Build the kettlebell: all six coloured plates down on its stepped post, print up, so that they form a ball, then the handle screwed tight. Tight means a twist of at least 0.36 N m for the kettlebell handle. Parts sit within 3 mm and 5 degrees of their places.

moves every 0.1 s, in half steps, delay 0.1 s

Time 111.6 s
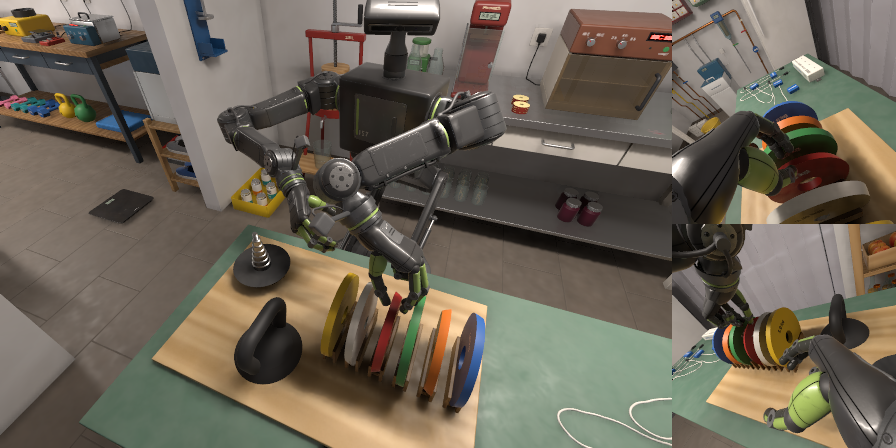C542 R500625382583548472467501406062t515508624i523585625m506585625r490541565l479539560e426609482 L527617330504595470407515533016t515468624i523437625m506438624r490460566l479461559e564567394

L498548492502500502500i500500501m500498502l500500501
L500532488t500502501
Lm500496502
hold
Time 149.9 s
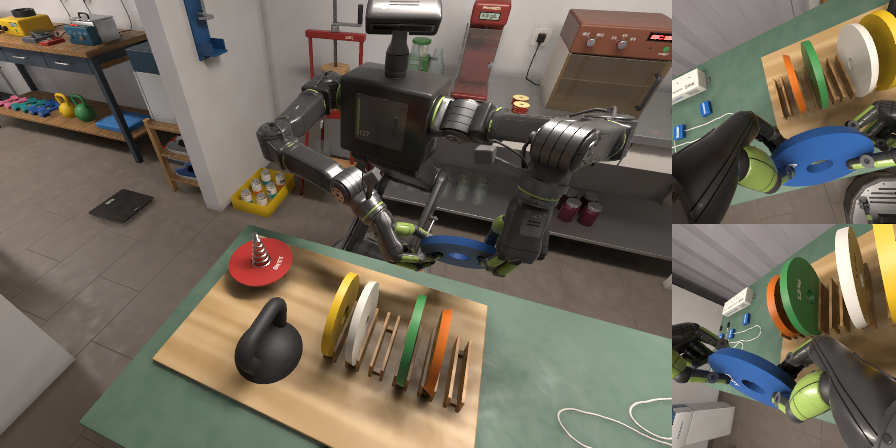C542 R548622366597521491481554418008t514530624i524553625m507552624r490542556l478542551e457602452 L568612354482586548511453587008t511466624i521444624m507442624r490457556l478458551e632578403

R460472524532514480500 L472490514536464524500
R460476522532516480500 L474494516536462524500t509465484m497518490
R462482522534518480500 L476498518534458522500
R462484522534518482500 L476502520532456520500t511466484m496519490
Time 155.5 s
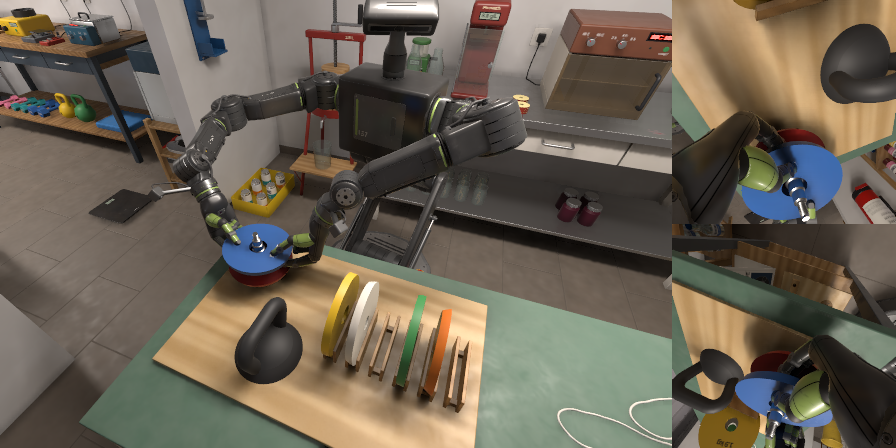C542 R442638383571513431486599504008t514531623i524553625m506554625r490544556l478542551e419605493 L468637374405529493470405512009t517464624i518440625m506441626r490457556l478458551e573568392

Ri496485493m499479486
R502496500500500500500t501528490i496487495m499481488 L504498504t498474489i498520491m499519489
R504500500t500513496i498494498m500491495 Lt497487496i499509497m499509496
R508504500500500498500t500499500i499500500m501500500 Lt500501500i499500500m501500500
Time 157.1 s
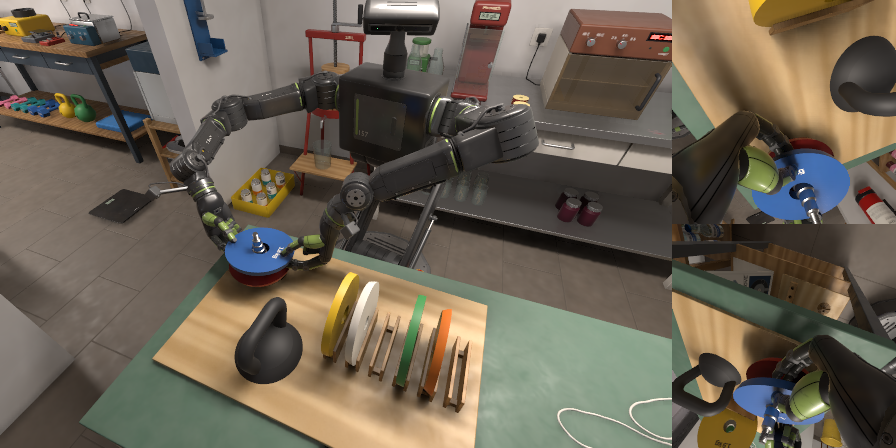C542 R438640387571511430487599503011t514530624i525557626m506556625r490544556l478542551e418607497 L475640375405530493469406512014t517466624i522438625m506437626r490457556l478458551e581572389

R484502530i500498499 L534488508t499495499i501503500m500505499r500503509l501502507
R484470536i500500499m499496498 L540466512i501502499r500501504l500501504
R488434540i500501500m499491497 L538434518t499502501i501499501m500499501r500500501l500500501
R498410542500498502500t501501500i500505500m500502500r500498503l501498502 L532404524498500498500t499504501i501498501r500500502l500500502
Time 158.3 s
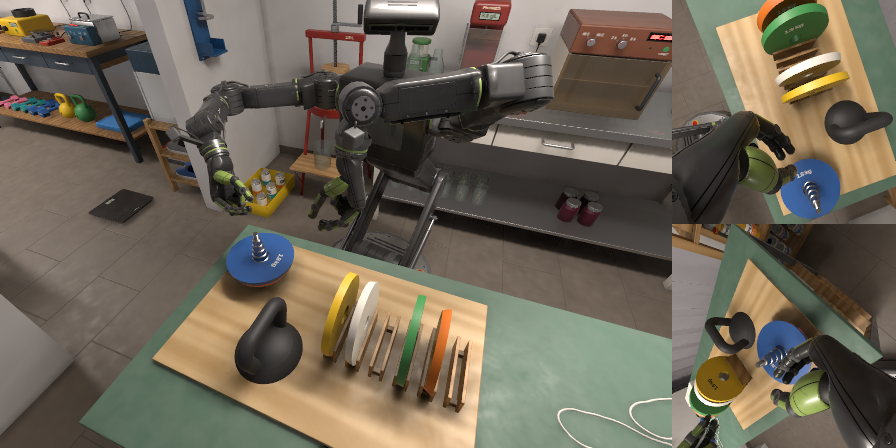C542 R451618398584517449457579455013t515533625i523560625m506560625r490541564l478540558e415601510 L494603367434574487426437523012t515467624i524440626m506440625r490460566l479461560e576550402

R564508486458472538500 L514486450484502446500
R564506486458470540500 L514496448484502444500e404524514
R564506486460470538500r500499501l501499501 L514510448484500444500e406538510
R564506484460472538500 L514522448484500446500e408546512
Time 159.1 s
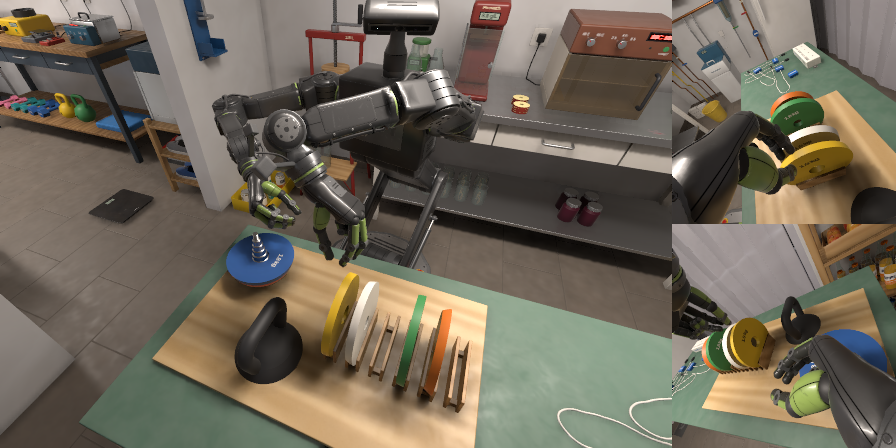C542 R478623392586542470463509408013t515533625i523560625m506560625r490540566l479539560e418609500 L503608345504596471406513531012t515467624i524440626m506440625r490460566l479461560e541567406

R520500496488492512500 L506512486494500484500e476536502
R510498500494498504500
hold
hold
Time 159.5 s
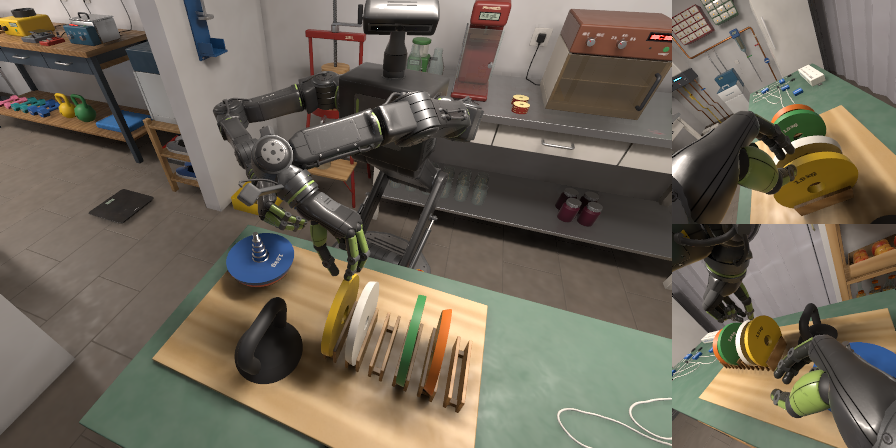C542 R481624392584546471468499405012t515533625i523560625m506560625r490540566l479539560e418610499 L504610342514594468408524530012t515467624i524440626m506440625r490460566l479461560e538571406

L504498502
hold
hold
R506498498
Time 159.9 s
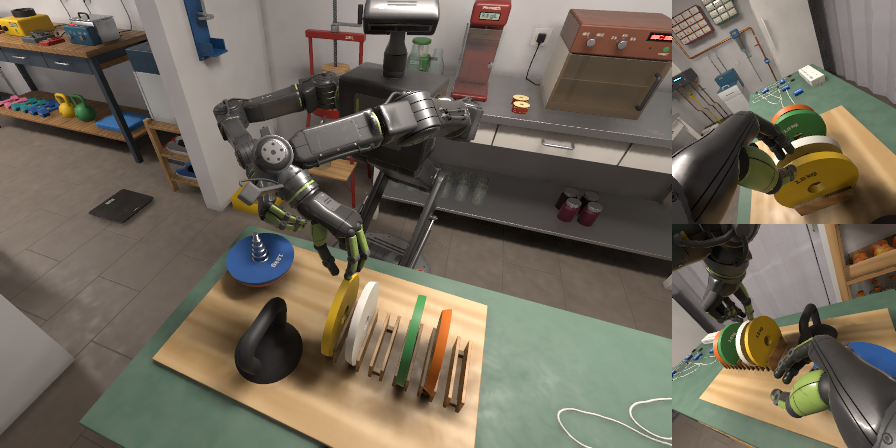C542 R481624392584545471467499405012t515533625i523560625m506560625r490540566l479539560e418610499 L504610342513594468408524530012t515467624i524440626m506440625r490460566l479461560e539570406

hold
R504498500
hold
hold
L506514496t500504500i500496500m500496500
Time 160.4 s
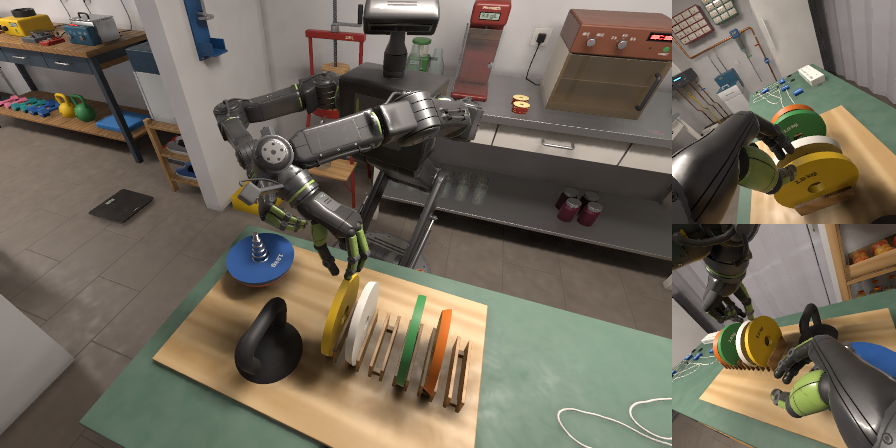C542 R481624391584545471467499405012t515533625i523560625m506560625r490540566l479539560e418610498 L504610342513594468408524530012t515467624i524440626m506440625r490460566l479461560e539570406

L508532488e502528486
L506544486e502540482
L504546486e500542484
L502540490
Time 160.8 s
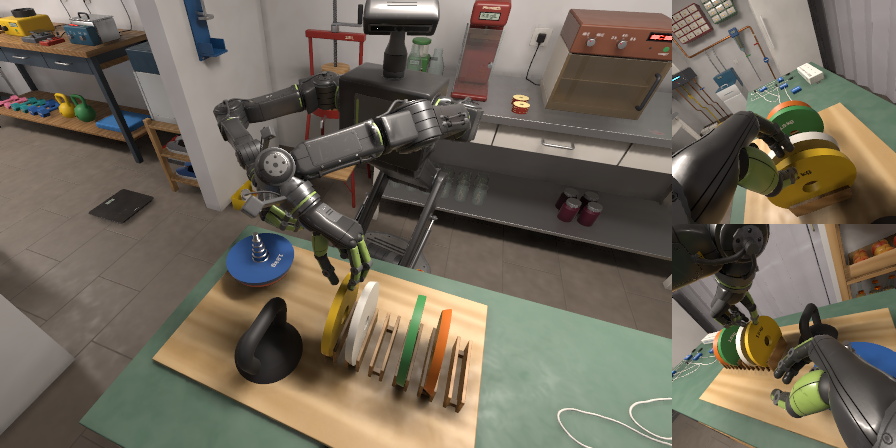C542 R481624391584545471467499405012t515533625i523560625m506560625r490540566l479539560e418610498 L505617340514594468408524530020t515470624i524436626m506436625r490460566l479461560e539577403

L500530494
L502516496
hold
hold
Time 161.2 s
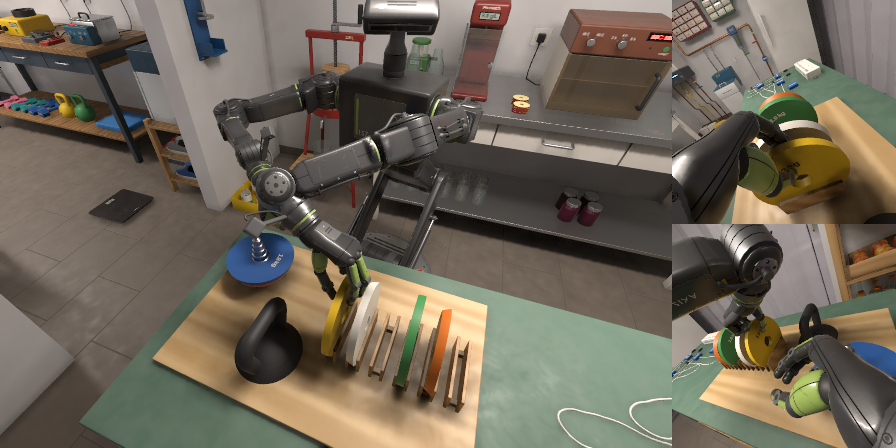C542 R481624391584545471467499405012t515533625i523560625m506560625r490540566l479539560e418610498 L504623338514594468408524530020t515471624i524436626m506436625r490460566l479461560e538580403

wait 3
L506498500m501498500
L508498500
Lm501498501
Lm500497501
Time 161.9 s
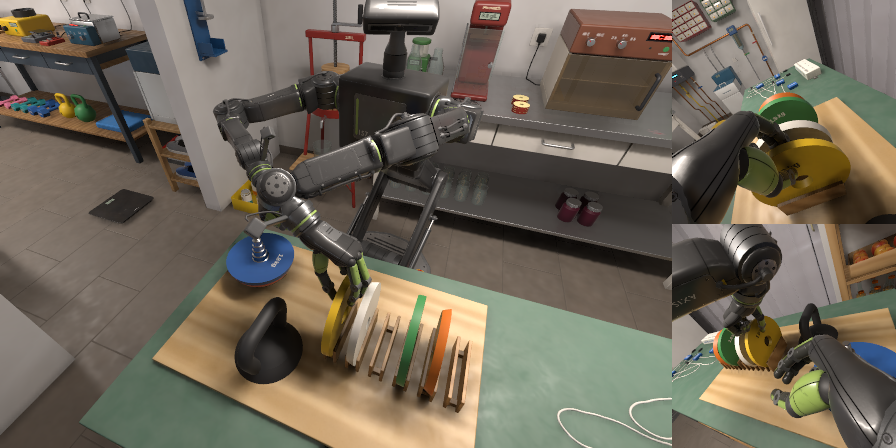C542 R481624391584545470467499405012t515533625i523560625m506560625r490540566l479539560e418610498 L505623338514594467408524530019t515471624i524436626m507437624r490460566l479461560e539580402

hold
Rt500498500i500503500m500503500 Lt500498500i500504500m500500501
Rt500486500i500515500m500515500 Lt500495500i500506500m500504501
Rt500480499i500520500m500520500 Li500507499
Rt500484499i500516500 Lt500501500i500507500m500506500
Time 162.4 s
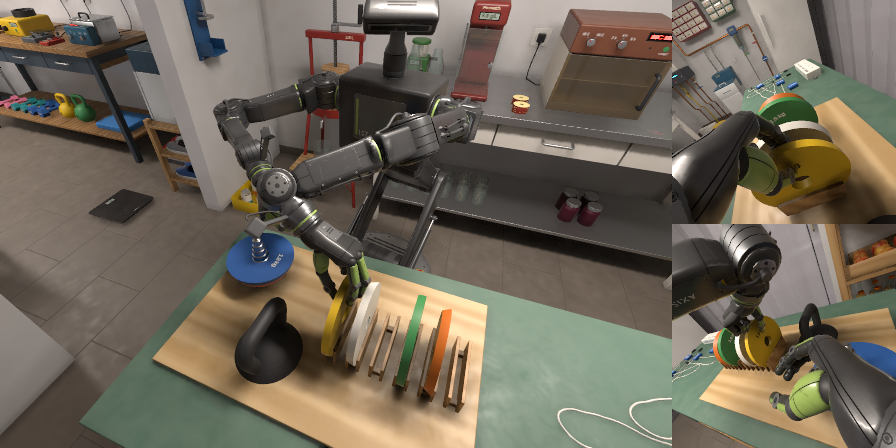C542 R481624391584545471467499405038t515521625i523574625m507574625r490540566l479539560e418610498 L505623338514594467408524530013t515469625i524441626m506441626r490460566l479461560e539580402

Rt500491500 Lt500501500i500502500m500506500
Lt501489497i498504498m500504498l500500499
Lt503474491i497510495m499508495r500500497l500500498
Lt505462483i497516493m499514491l501500497
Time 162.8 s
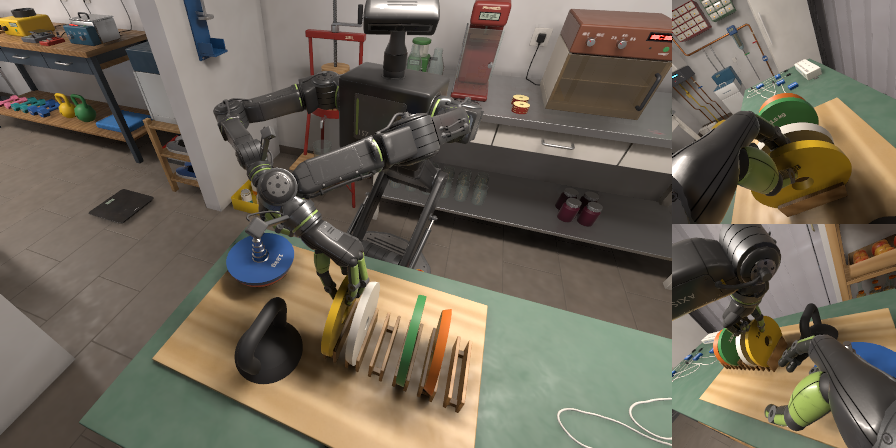C542 R481624391584545471467499405054t515512625i523581625m507581625r490540566l479539560e418610498 L505623338514594468408524530010t515468624i523443625m507443625r490460565l478461559e539580402

Lt505463482i497517492m498516490r500500497
L508496508t505463482i496518492m498517490r500500497l501499498
L514490520r500500497l501500498
L518488534502500498500t504464482r500500497l500500498
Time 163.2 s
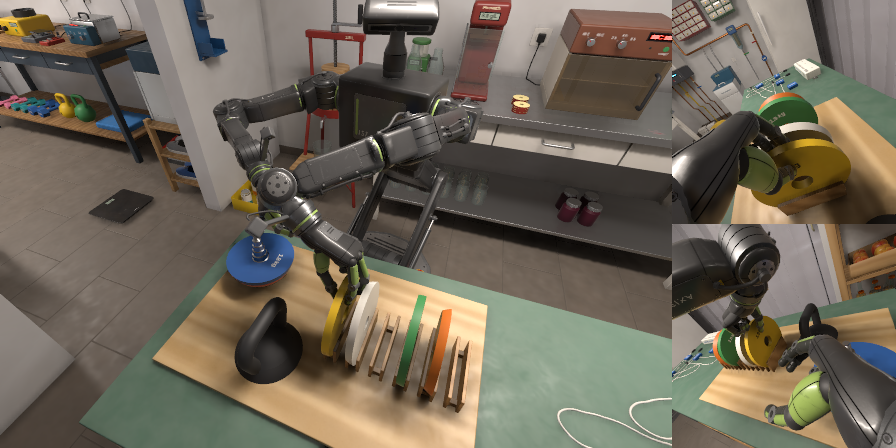C542 R481624391584545471467499405054t515512625i523581625m507581625r490540566l479539560e418610498 L505622339513594467408524530008t515467624i523443625m500444625r490460561l479460556e541578401

L522488546m505517490r500500497l500500498e532482486
L524490550504498498500
L524492548t502465483i497519491m504518489r500499497l500499498
L522496544504498498500e518476498
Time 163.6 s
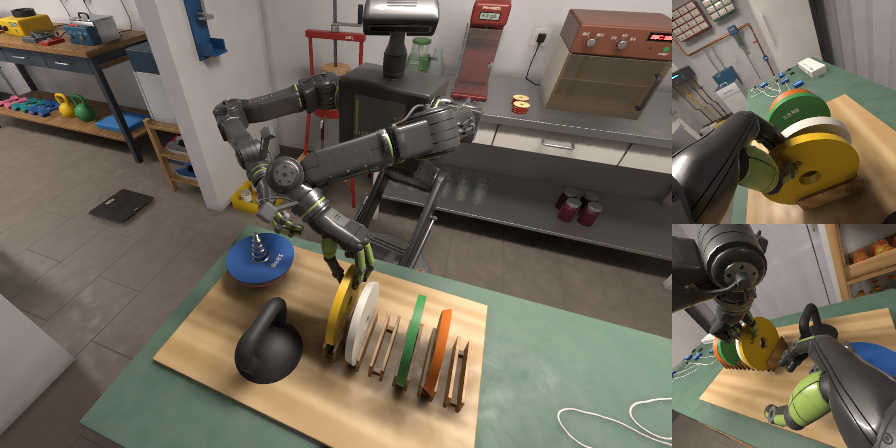C542 R481624391584545470467499405054t515512625i523581625m507581625r490540566l479539560e418610498 L509621348514594468408524531008t517466624i521443625m504443626r490460558l479460553e549573398

L522500544t500465483l500499498e516472502
L522504544504498496500t500465483i502520491r499499499e514476504
L522508544e512484502
L524510544506498498500e514486500
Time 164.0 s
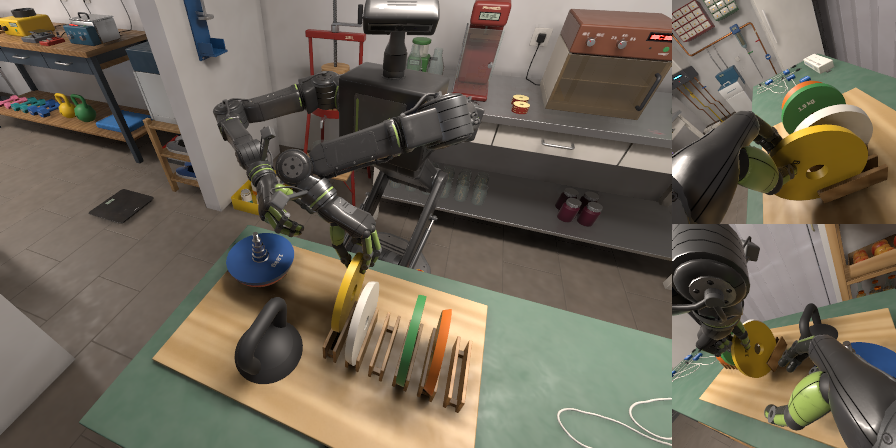C542 R481624391584545471467499405054t515512625i523581625m507581625r490540566l479539560e418610498 L512623357514594470408524531008t516466624i522443625m502443626r490458556l478459551e553568399

L526510546t499465483i498519492m503519489r500498499e516486500
L528510552510502506500e534482494
L532508560518506520500e556466494
L534500566518504520500e554452506
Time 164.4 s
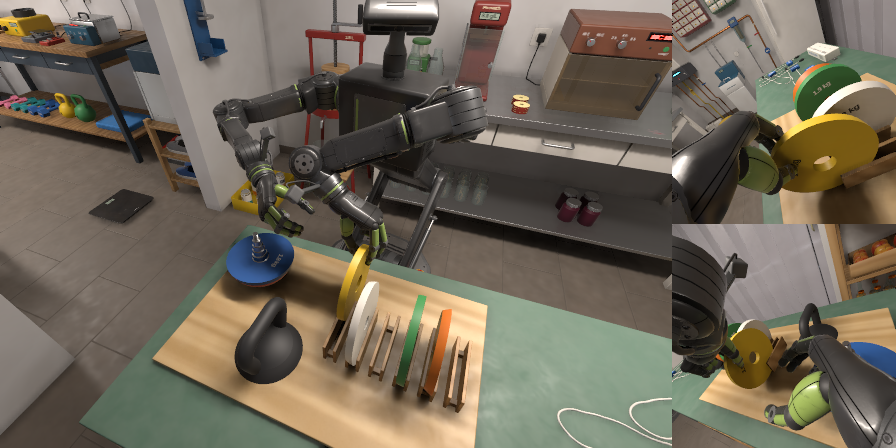C542 R481624391584545471467499405054t515512625i523581625m507581625r490540566l479539560e418610498 L517627368507597477407515535008t516467624i527444625m504443626r490457556l478459551e561563398

L534492572514502512500e540454516
R502498504 L530488566514514502500e536466512
R502500502 L530490554514530496500t499464482i493517492m500517490l500499500
R506504498 L526490530516544492500
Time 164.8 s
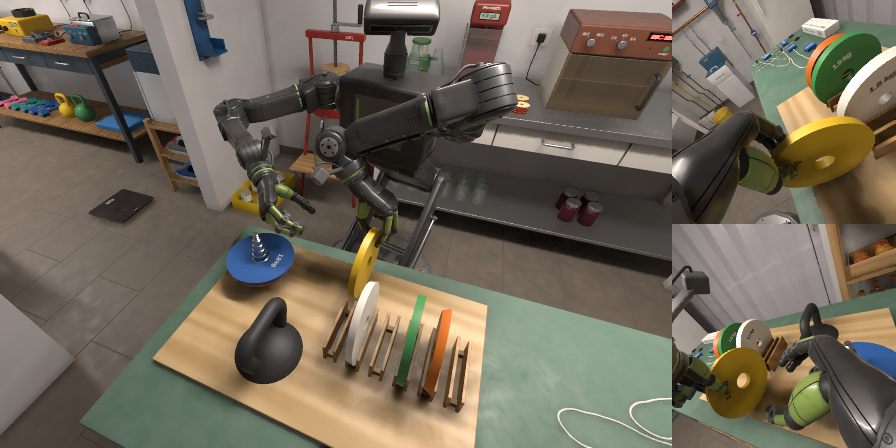C542 R482624391584545470467499405054t515512625i523581625m507581625r490540566l479539560e418610498 L523627381501599486412507546008t515467624i525444625m506444625r490457556l478458551e570555400

R512508496 L520492506516552490500
R516510494 L516494492514556488500m496515492
R518514494 L514496488512558488500
R522516492 L514496488510558486500t504464482
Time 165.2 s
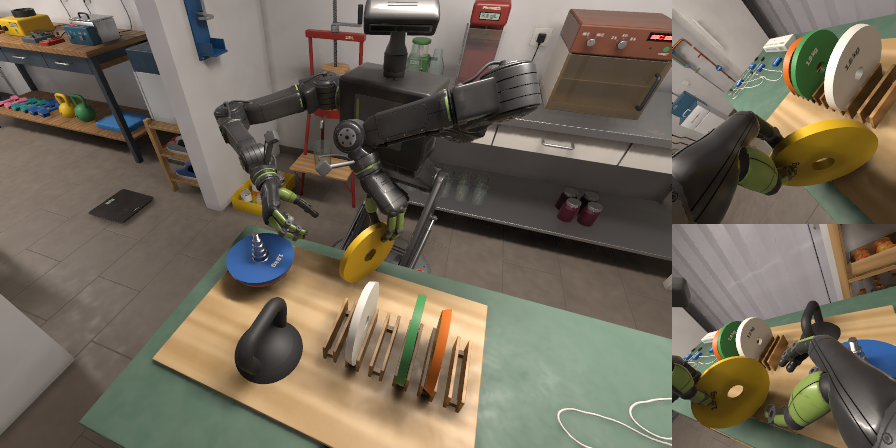C542 R484627390584546471467499405054t515512625i523581625m507581625r490540566l479539560e419611496 L527627381505600496438507578008t511466624i521445625m510443625r490457556l478458551e580555398

R524516492 L514494490508558484500t505465483m495516491e538500498
R526516490 L514494490506558484500e540504496
R526518490 L514496488506558484500t507465483m499519489e542514492
R526518490 L512496484504556482500m505520488e542514494
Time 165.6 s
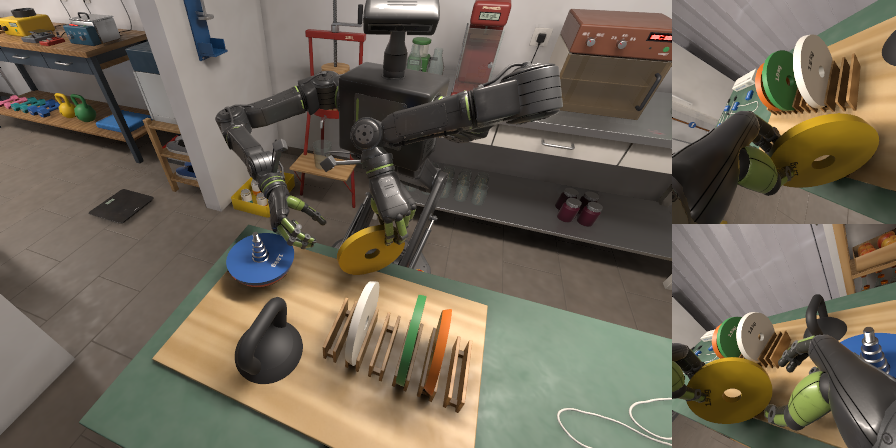C542 R489631387584545471468499405054t515512625i523581625m507581625r490540566l479539560e421614492 L530627378515599497477506597008t513466624i520443625m500444625r490457556l478458551e589556397

R526516490 L510496484502556482500e540510498
R522512490 L508496486500554484500t501466484i499521491m502518489e538508500
R518508492 L506498488498548486500e532506502
R514506496 L504498488496540488500t498467484i501522490m499517489
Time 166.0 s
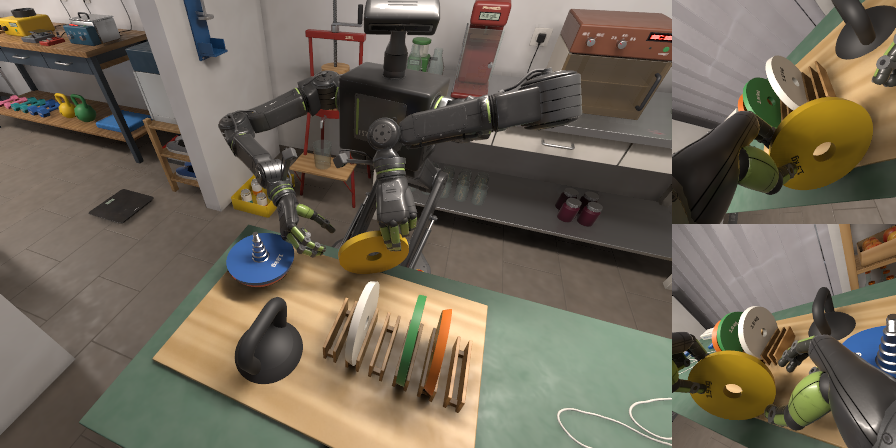C542 R494634385584546471467499405054t515512625i523581625m507581625r490540566l479539560e424617488 L531627375524597490517506598008t517465624i517442625m506443626r490457556l478458551e597558397

R510504498 L504498490496532490500
R508502498 L506496492496526492500t496466484m497517490
R508500498 L506496492496520494500
R508498500 L506496494t497464483i501517492m496516491
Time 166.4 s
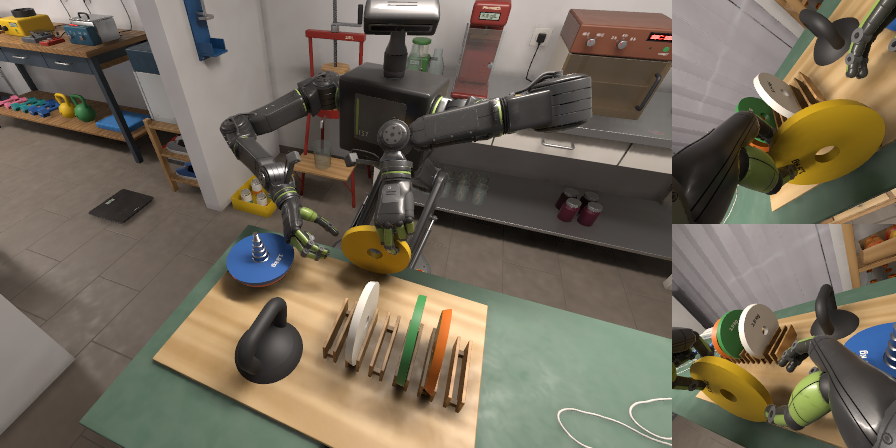C542 R496636384584546471467499405054t515512625i523581625m507581625r490540566l479539560e425618487 L532627373526595483537506593008t514468625i519446625m510445625r490457556l478458551e602560397

R504498502 L504496498498504498500
Lt502462481i500513494
Lt504463482i499511495m495517491
L502496500500498500500
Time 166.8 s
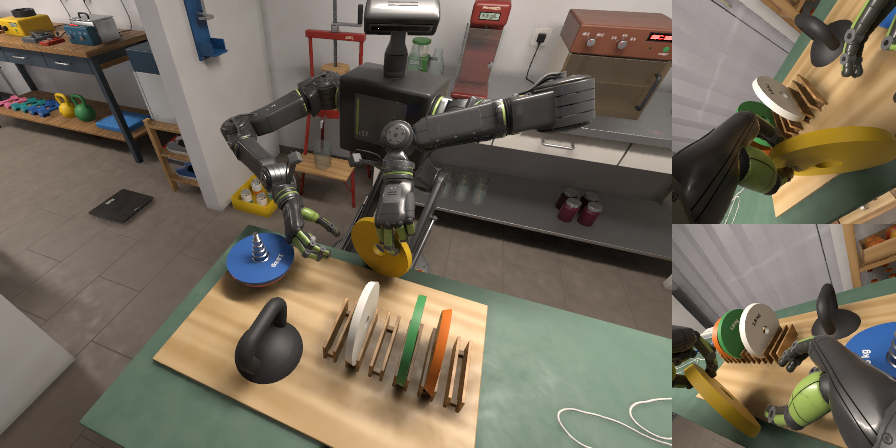C542 R496636384584546471467499405054t515512625i523581625m507581625r490540566l479539560e425618487 L532627373527595482539506592007t509467624i523447624m509443625r490457556l478458551e603560397

Lt507463482m496518489
hold
R500496504 Lt508464483
hold
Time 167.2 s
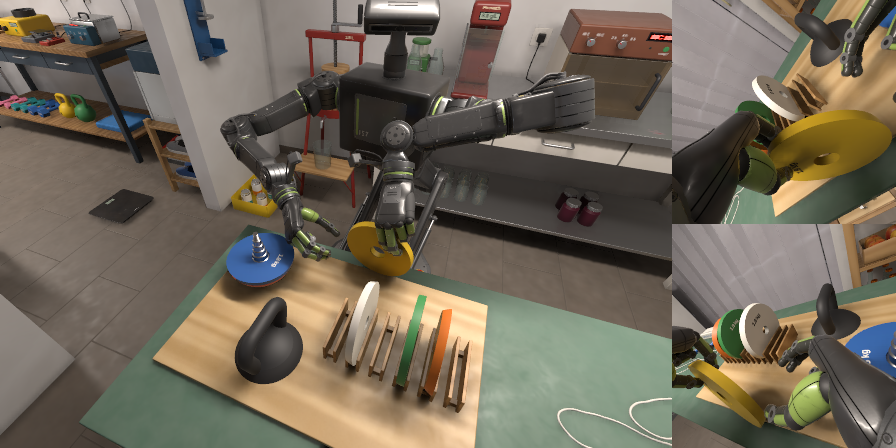C542 R496636384584546471467499405054t515512625i523581625m507581625r490540566l479539560e425618487 L532627373527595483539506592008t510466624i524445625m504443625r490457556l478458551e602560397

hold
R518502512502502500500
R534508520504502498500
R544512522506504498500 Lt508465483i496514494
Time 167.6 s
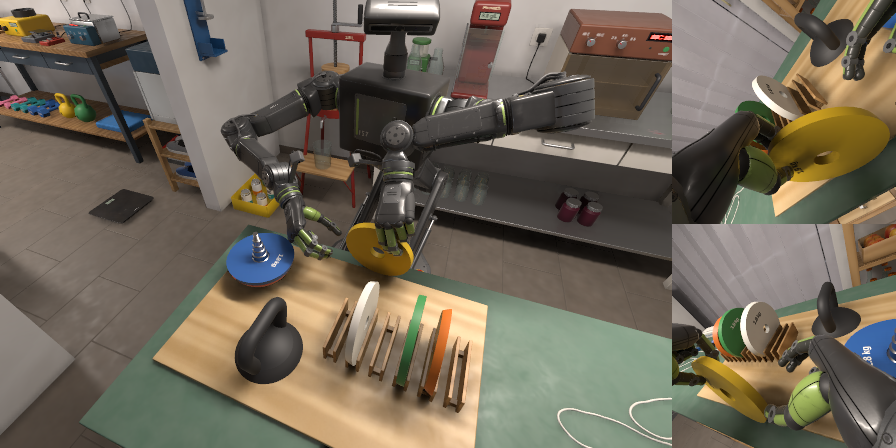C542 R499636386584545471467501406054t515512625i523581625m507581625r490540566l479539560e425621487 L532627373527595483539506592008t510466624i524445625m504443625r490457556l478458551e602560397

R548516516504504498500
R550520502
R550522488 Lt509465483i497516493
R542520486
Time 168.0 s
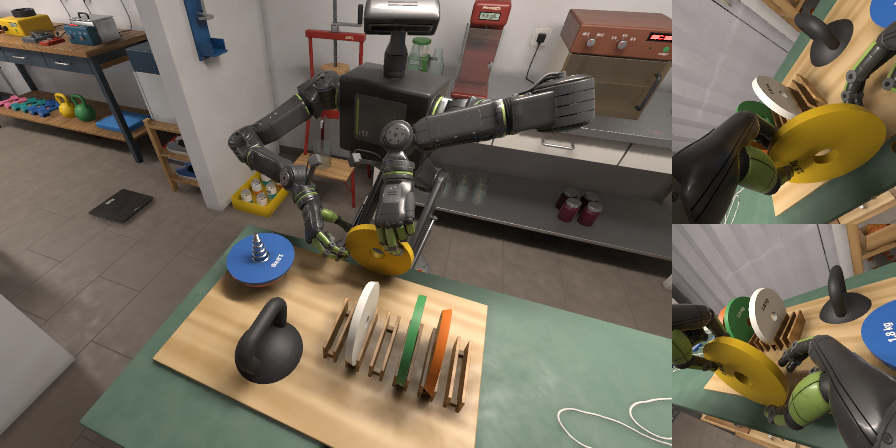C542 R510641386584545470465503406054t515512625i523581625m507581625r490540566l479539560e431629483 L532627373527595483539506592008t510466624i522444625m504443625r490457556l478458551e602560397

R532516490
R516508496500502500500 Li499517492
hold
R500498502500500500500
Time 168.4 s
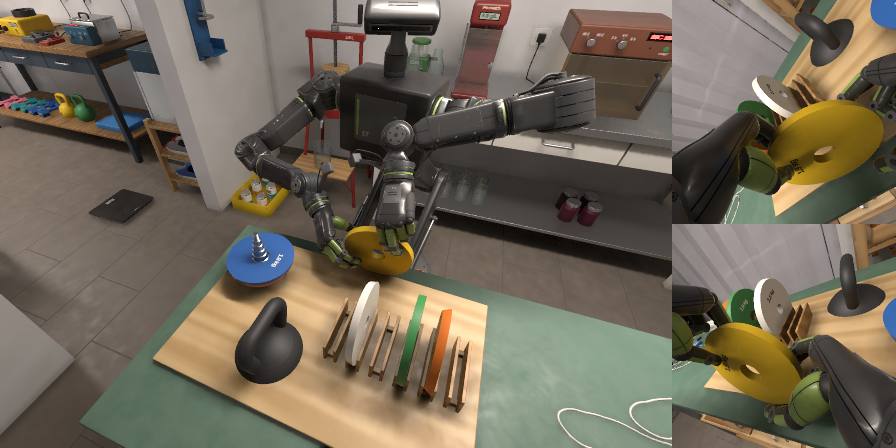C542 R514643385584545470464503407054t515512625i523581625m507581625r490540566l479539560e434632481 L533627372527595483539506592008t512466624i525444625m504443625r490457556l478458551e602560397

R500496502
hold
Rt500506500i500495500m500495500
hold
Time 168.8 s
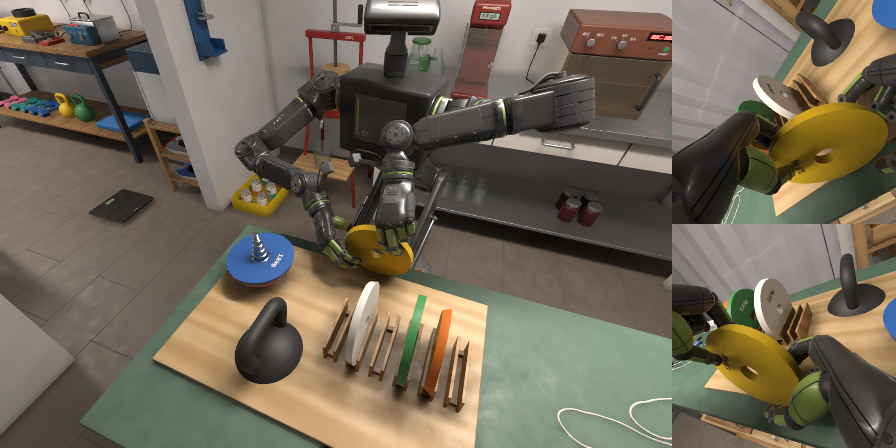C542 R514643385584545470465503406052t515513625i523580625m507580625r490540566l479539560e434632481 L533627372527595483538506592008t512466624i526444625m504443625r490457556l478458551e602560397

Rt500505500i500495500m500495500
Rt500505500i500496500m500495500
Ri500496500m500495500 Lt508465483i494517492m501519489
Rt500504500i500496500m500495500
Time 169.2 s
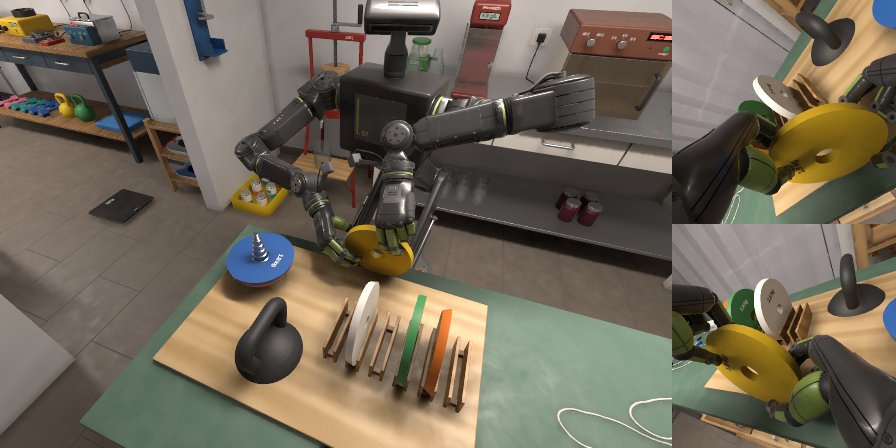C542 R514643385584545470465503406038t515520625i523574625m506573625r490540566l479539560e434632481 L533627372527595483538506592008t513466624i526444625m505443625r490457556l478458551e602560397

Rt500505500i500496500m500495500
Rt500505500i500496500m500495500
Rt500505500i500496500m500495500
Rt500505500i500496500m500495500
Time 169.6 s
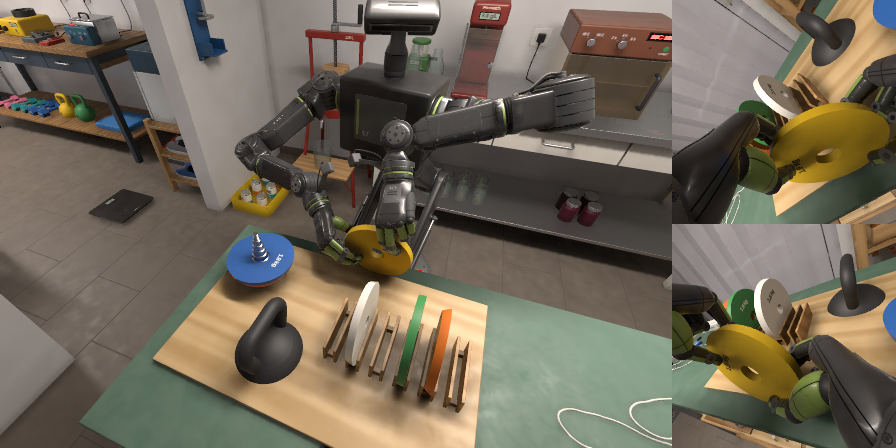C542 R514643385584545470465503407027t515525625i523569625m506566625r490540566l479539560e434632481 L533627372527595483538506592008t514466624i526444625m508443625r490457556l478458551e602560397

Rt500505500i500496500m500495500
Rt500505500i500496500m500495500 Lt508465483i494518492
Rt500505500i500496500m500495500
Rt500505500i500496500m499500500
